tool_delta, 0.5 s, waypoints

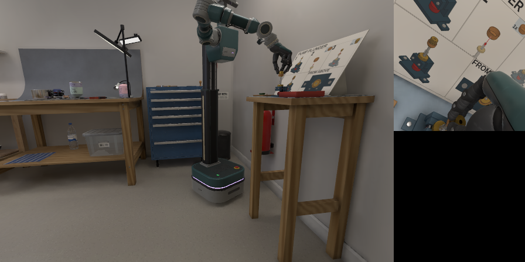R 442 -106 989, 0 100 1, 100 0 3, 6, tips 15 34 124, 22 49 124, 7 61 126, -10 43 56, -22 42 51. Base. Camera 884, 0 20 98, 100 2 0

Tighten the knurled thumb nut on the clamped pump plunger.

R495500499500499409511t500493500i500509500m500506500r500499501l501499501
